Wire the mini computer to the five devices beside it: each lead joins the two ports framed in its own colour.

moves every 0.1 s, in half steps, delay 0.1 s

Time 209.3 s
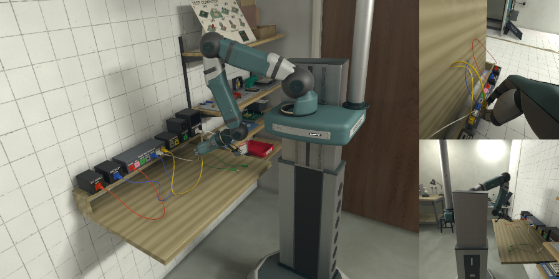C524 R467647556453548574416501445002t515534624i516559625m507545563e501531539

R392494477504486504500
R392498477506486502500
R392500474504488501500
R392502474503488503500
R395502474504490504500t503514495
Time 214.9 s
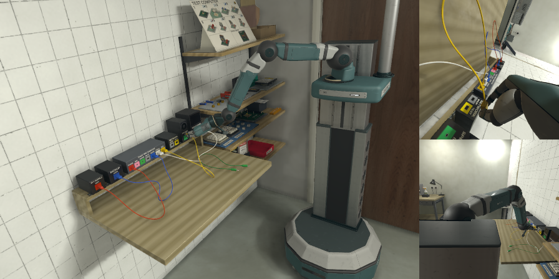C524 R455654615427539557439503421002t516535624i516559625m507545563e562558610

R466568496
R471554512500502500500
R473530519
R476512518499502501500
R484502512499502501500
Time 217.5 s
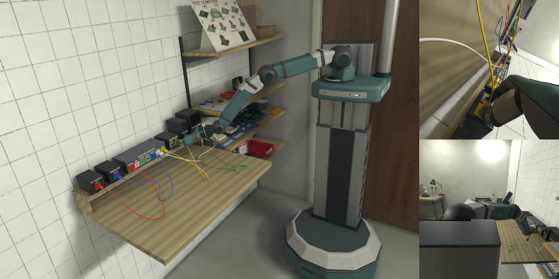C524 R443663622426531560437501422002t516535623i516560625m507545563e562581613

hold
R503500503t501516495i503482493
R502502504t502526489i505473487
Rt503532485i506468483
R499500507
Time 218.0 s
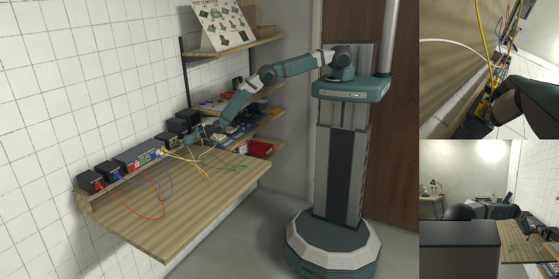C524 R443663622426531560437501422001t515536624i516559625m507545563e562581613

R492500512500502500500i506468483
R487500518
R481500521500502500500
R481500521500502500500
hold
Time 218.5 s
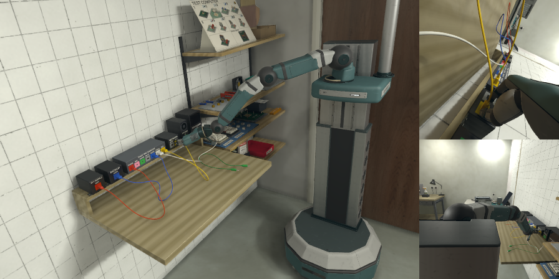C524 R441663623427531561436501423001t515536624i516559625m507544563e563585614

R487500521
hold
hold
R494500510t502517494i503483494
R501500501500500500500t501500500i500499500
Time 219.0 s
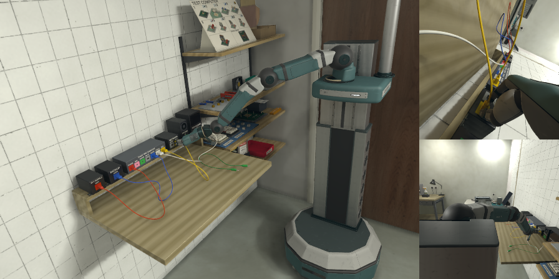C524 R441663623427531561436501423001t515536624i516559625m507544563e563585614

R501500501t500498500i500502500
R500500500t500496500i500503500
R500500503500500500500t500493500i500505500m500500502
R500500500i500506500m500497504
Ri499506500m500499507
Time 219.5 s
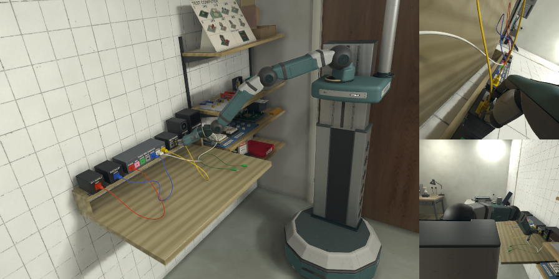C524 R441663624427531560437501423011t515529624i516565625m507543565e563584614

R501498496t500499500m500500506
R515494486500498500500i500499500m499501506
R533484475500496500500m499501504
R547464465496496499500m500500502
R554444463490498499500t500498500i500501500m500500502
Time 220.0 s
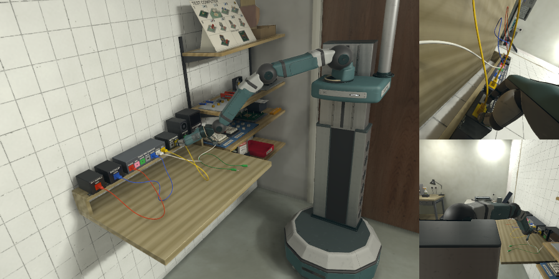C524 R446661619426532559438501421013t515527624i516567625m506543573e561572611

R562432469484500497500
R571432480481502494500
R582448498481506491500
R594466514481508488500
R599480527481510486500
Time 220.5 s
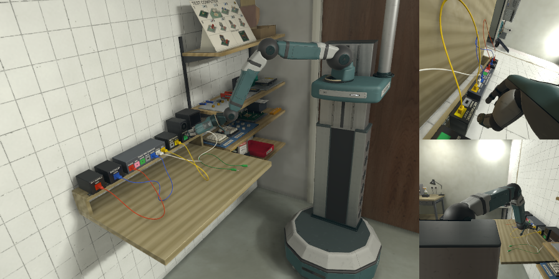C524 R465646613428544554437492423015t515526624i516568625m506543574e566543610

R598488531484512485500
R598494534485512484500
R600496535485514484500
R600500538485514484500
R599502539486516485500
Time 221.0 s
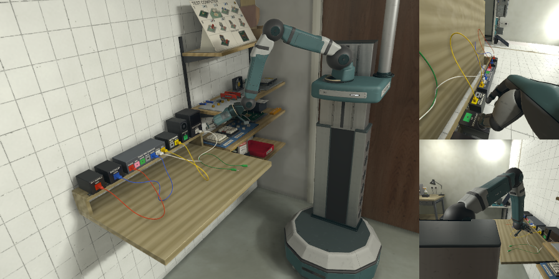C524 R495644622443562554427490433015t515525624i516568625m506543574e573527614

R597504541486516485500
R597504541486518485500
R597504541485518484500
R599504539485520484500
R596504540486520485500
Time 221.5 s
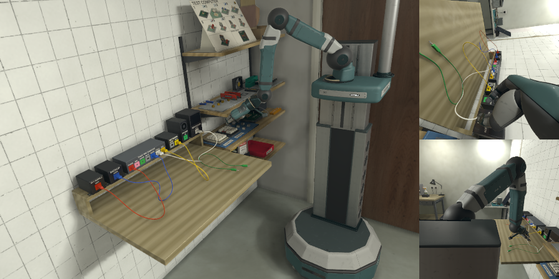C524 R519645630458574553417492445015t515525624i516568625m506543574e579518620

R592502538488520487500
R578502532489518488500
R562502526491516492500
R534502516494510495500
hold
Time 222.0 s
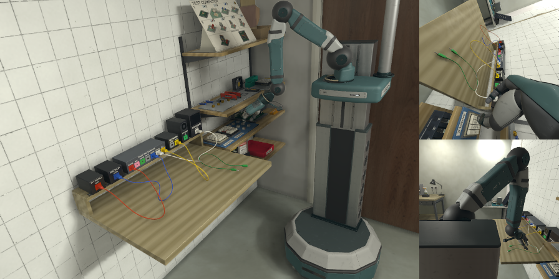C524 R541646638475583550408496460015t515525624i516568625m506543574e584513625

R502500504
R500500503
hold
hold
B503500500
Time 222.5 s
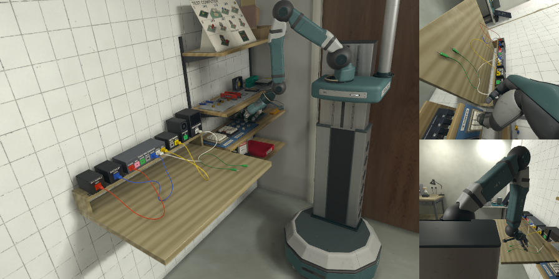C524 R541646638475583550408496461015t515525624i516568625m506543574e584513625

B512500500
B525500500
B538500500
B549500500
B556500500
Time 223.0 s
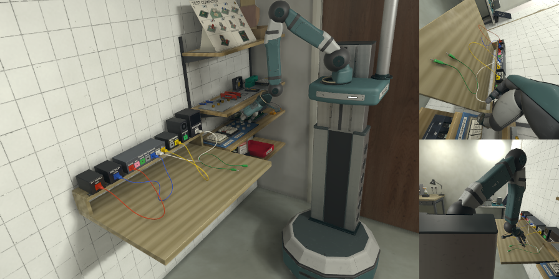C524 R532646626475583550408496461015t515525624i516568625m506543574e575513613

B561500500
B563500501
B561500501
B557500500
B550500500
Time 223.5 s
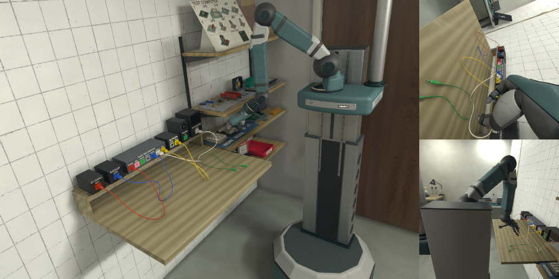C524 R511646600475583550408497460015t515525624i516568625m506543574e555513587

B540500500
B529500500
B515500500
hold
hold
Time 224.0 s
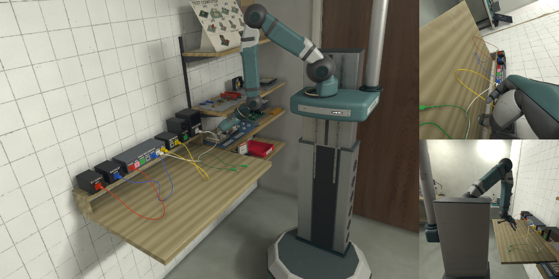C524 R503646590475583550408497460015t515525624i516568625m506543574e547513577

hold
hold
hold
hold
hold
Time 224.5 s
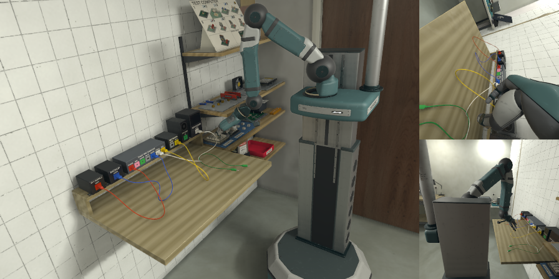C524 R504646590475583550408496460015t515525624i516568625m506543574e547513577

R507518498
R512540495
R518560495499502499500
R524572494
R529582494497502500500
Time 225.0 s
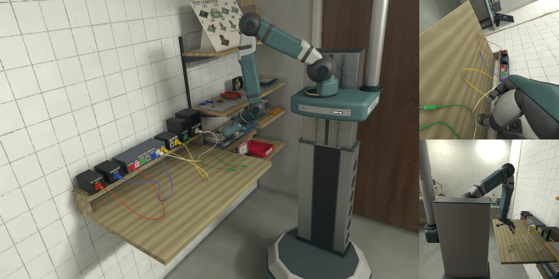C524 R508660589476584549408497461015t515525624i516568625m506543574e539525579

R531584492497502500500
R528578493
R525570493499500499500
R521560494
R515546495499502499500
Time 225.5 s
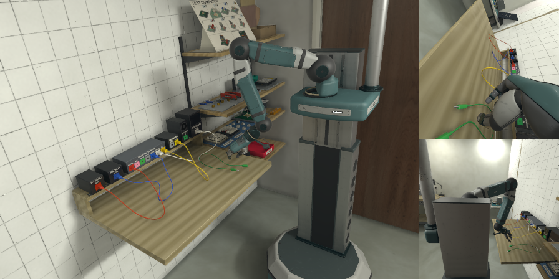C524 R515679587477585548407497462015t515525624i516568625m506543574e529547581

R508526497
hold
R501500499500500500500
hold
R499502501
R488516505
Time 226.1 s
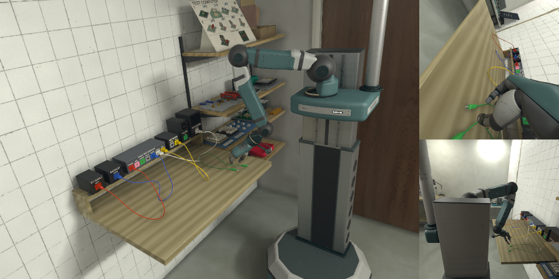C524 R516681587478585547407496463015t515525624i516568625m506543574e528551581

R479532508
R483538507
R492538503
R497532500
R499524499
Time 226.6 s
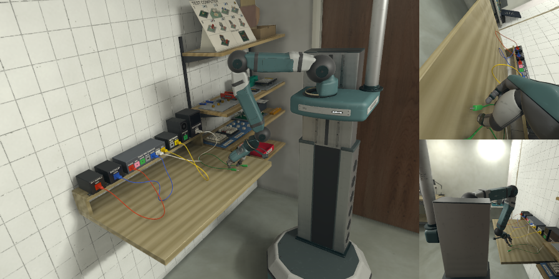C524 R512690588478585548407497463015t515525624i516568625m506543574e527560582

R500514500
hold
Rt501500501
Rt501503501i500496500
hold
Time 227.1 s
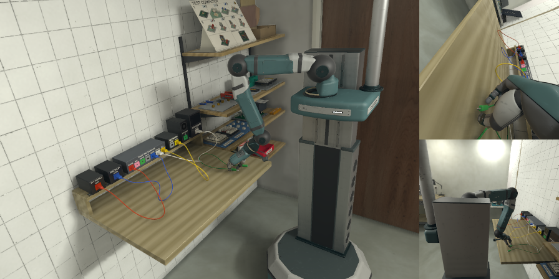C524 R512692588478585548407497463014t514527624i516567625m506543574e526561582

Rt502504500i500496500
Rt502505500i500495500
Rt502505500
Rt502505500i500495500
Rt502506500i500494500
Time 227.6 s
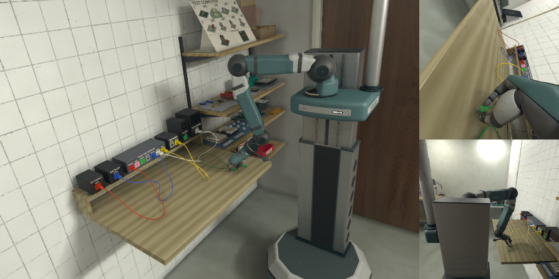C524 R512692589478585548407497463007t513531625i515562626m506543574e526561582

Rt502507500i501494500
Rt502507500i501493500
R501504499500500500500t502503499i501495499
Rt502506498i501492497m500500498
Rt502510496i502488495m500500497
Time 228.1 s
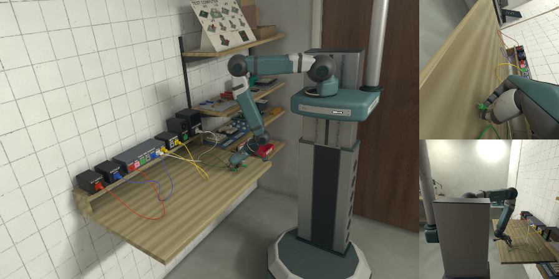C524 R512692588477585548407496463001t514535625i516558626m506543574e526561582

Rt502511496i502488495m500500497
Rt502511497i502488496m500500497
Rm500500497
Rm500500497
hold
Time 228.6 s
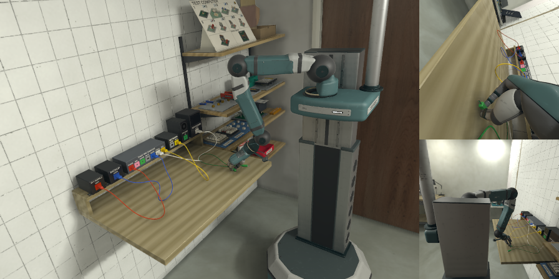C524 R512692588477585548407496463000t514536624i516557626m506544569e526561582

Rt502509497m500500497
R499502501491506495500t502508498i502490497m500500497
R497500503484514491500t501507498m500500497
R496500504478520489500t501507498i501491497m500500497
R496500504475524489500t501507498i501492497m500501498
R498500506475528492500
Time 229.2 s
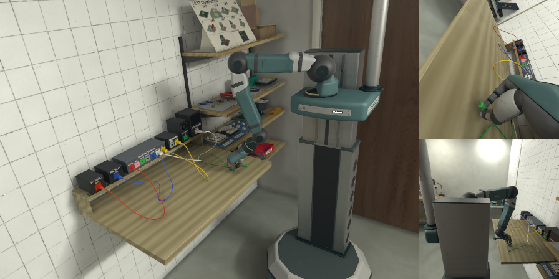C524 R512692588487591539403498474000t514535625i516557626m506544565e527556583

R498500506474528493500t501507498i501493498
R498500506476530494500m500500501
R498500506476530497500t501506498i501494498
R500500506477530499500
R500500506477532501500m500500501
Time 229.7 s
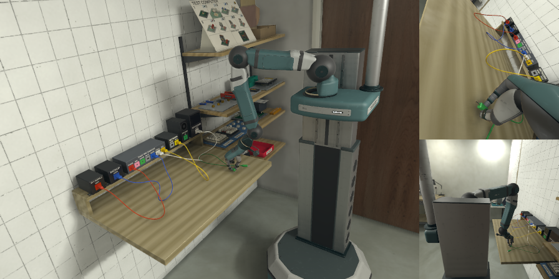C524 R511692589499598519400499501001t514535624i516557626m506545565e529552586

R500500506479532503500
R500500506479532503500t501505499i500495499m500500501
R500500506479532506500m500499502
R502502504479532506500i501495499
R503502503481530507500
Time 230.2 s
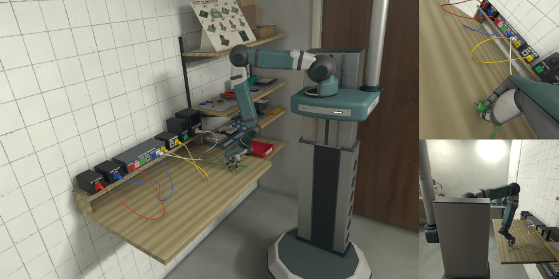C524 R511692589498600497406499533001t513535625i516557626m506544567e529552588

R503502505482530508500
R503502505481530510500
R504502504479530511500
R503502503481530512500
R503502503481530512500
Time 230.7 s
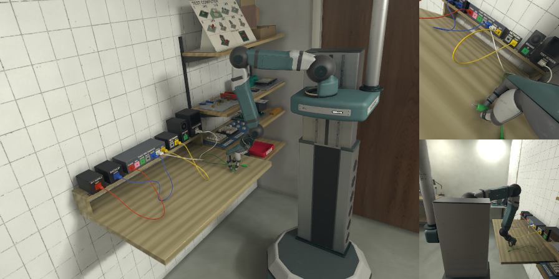C524 R512692590487598483417499556000t513535624i516557626m506544567e530555591

R504504501481528515500
R506504502481528518500
R506506502483528519500t504505499i501494498
R506506502483526519500i501493498
R506508500483524522500
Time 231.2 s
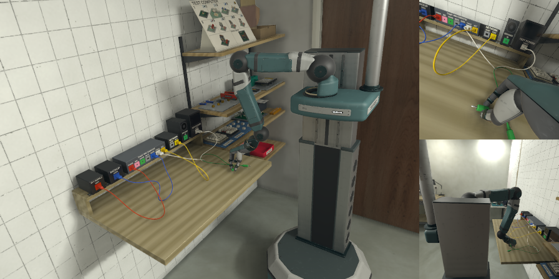C524 R512692590466590472435499576000t513536624i516557626m506544567e529562592

R506508500482524524500m500500499
R506508500483522525500t502505499
R504508501485520526500
R504508501485520529500
R504508501485518529500
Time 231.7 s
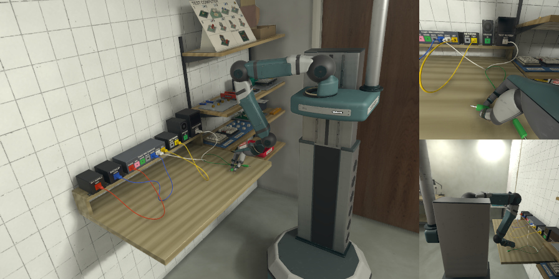C524 R512692590442575468452500588000t515535625i516557626m506544566e529574593

R504508501489514525500
R503506500491510519500
R501504501495506512500t499505498
R500502500
hold
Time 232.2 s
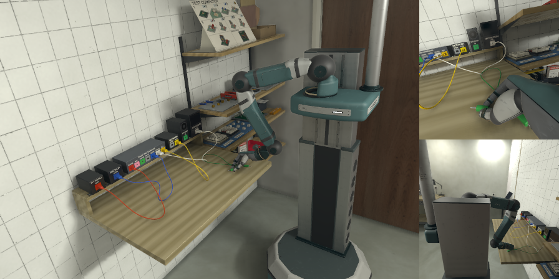C524 R513693590427560468461501592000t516535624i516557626m506544566e530583593

hold
R500470500493504502500t499508498i501492497
R500436500485508502500t500512497i502487495m500501499
R500408500480512501500t501511497i502489496m500501498
R500396500476512503500t501510498i501491497m500501498
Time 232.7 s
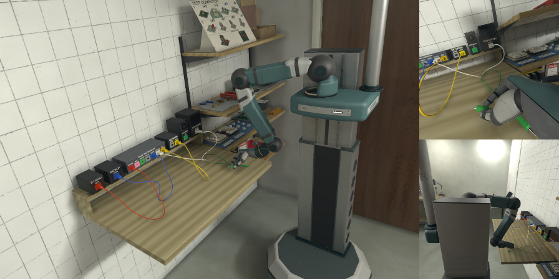C524 R513684590425557467465507593000t514535624i517556626m506544566e529571593

R493390499473514503500t501508498i500492497m500500498
R480394496470514503500t502510497i501491497
R457408488469512502500t502511496i502489496m500500499
R432424480466510502500t502513496i502488496
R413442474466508502500t502514496i502486495
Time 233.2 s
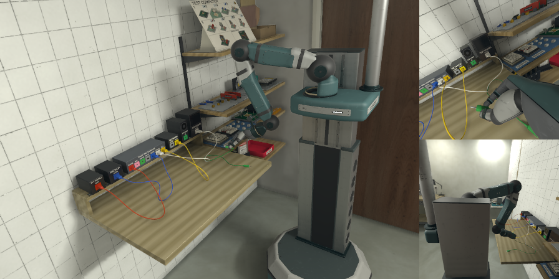C524 R504654587419545462476535591000t514535624i516556626m506545564e534538587

R402458472467508501500t502515495i503485494m500500499
R398472471470506498500i503485494
R395482471473506497500i502485494
R395488471473508497500
R393494470474508496500
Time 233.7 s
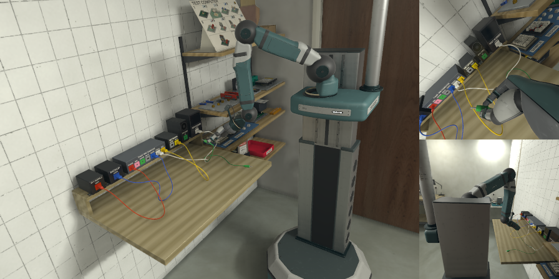C524 R479647580417535457482557580000t514536624i517556626m507545563e537527576

R393498470474508496500
R395500471477510496500
R395502471477512496500
R395506471476512494500
R395508471476514494500
